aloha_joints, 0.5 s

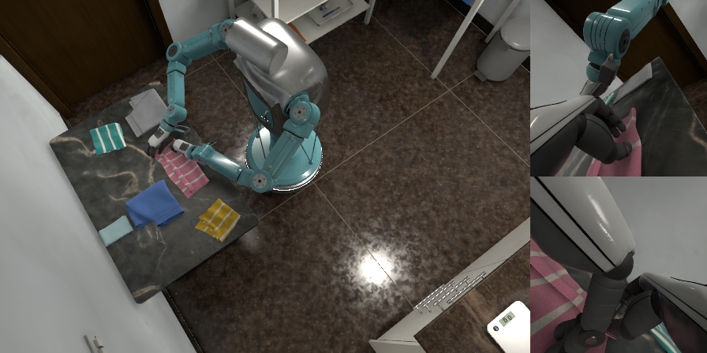R joints 63 38 -75 100 2 -54 73, 632 -144 774, 40 5 -92, 91 12 40, 20, tips 16 30 124, 21 65 126, 4 64 125. L joints 70 19 -81 89 48 -30 13, 535 -89 771, 16 -31 -94, -44 83 -35, 20, tips 15 -30 124, 21 -64 126, 4 -65 125. Torso joints 207. Base. Camera 637 798 2409, -19 -31 -93, -81 58 -3
[1.216, 0.337, -1.418, 1.561, 0.845, -0.528, 0.220, 0.20, 0.015, -0.030, 0.124, 0.021, -0.064, 0.126, 0.004, -0.065, 0.125, 1.105, 0.670, -1.303, 1.751, 0.031, -0.950, 1.275, 0.20, 0.016, 0.030, 0.124, 0.021, 0.065, 0.126, 0.004, 0.064, 0.125, 0.207, 0.000, 0.000, 0.000]

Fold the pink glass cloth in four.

[1.211, 0.336, -1.422, 1.553, 0.846, -0.523, 0.217, 0.29, 0.016, -0.021, 0.126, 0.021, -0.065, 0.126, 0.004, -0.064, 0.125, 1.118, 0.656, -1.298, 1.698, 0.048, -0.914, 1.259, 0.21, 0.014, 0.029, 0.124, 0.021, 0.065, 0.126, 0.004, 0.064, 0.125, 0.207, 0.000, 0.000, 0.000]
